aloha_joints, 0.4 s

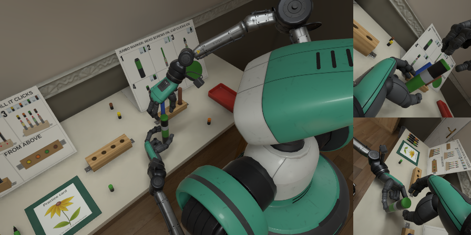R joints 141 23 -133 104 -27 32 137, 457 24 987, 0 -1 -100, 17 99 -1, 43, tips 15 18 124, 24 76 125, 6 76 126, -10 40 66, -21 39 59. L joints -11 12 -12 115 87 -23 11, 456 30 871, 26 -97 -1, -97 -26 0, 46, tips 15 -16 124, 24 -77 125, 6 -77 125, -10 -40 66, -21 -39 59. Torso joints 228. Base. Camera -38 385 1663, 50 -42 -75, -66 -75 -1
[-0.183, 0.207, -0.205, 2.006, 1.513, -0.399, 0.193, 0.48, 0.015, -0.016, 0.124, 0.024, -0.077, 0.125, 0.006, -0.077, 0.125, -0.010, -0.040, 0.066, -0.021, -0.039, 0.059, 2.453, 0.406, -2.328, 1.815, -0.466, 0.555, 2.387, 0.45, 0.015, 0.018, 0.124, 0.024, 0.076, 0.125, 0.006, 0.076, 0.126, -0.010, 0.040, 0.066, -0.021, 0.039, 0.059, 0.228, 0.000, 0.000, 0.000]

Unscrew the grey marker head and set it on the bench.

[-0.182, 0.209, -0.202, 2.004, 1.517, -0.401, 0.192, 0.38, 0.015, -0.021, 0.124, 0.024, -0.073, 0.125, 0.006, -0.072, 0.125, -0.010, -0.041, 0.066, -0.021, -0.039, 0.059, 2.421, 0.393, -2.336, 1.807, -0.475, 0.530, 2.373, 0.29, 0.016, 0.032, 0.122, 0.024, 0.070, 0.124, 0.006, 0.068, 0.124, -0.010, 0.040, 0.064, -0.021, 0.039, 0.057, 0.228, 0.000, 0.000, 0.000]
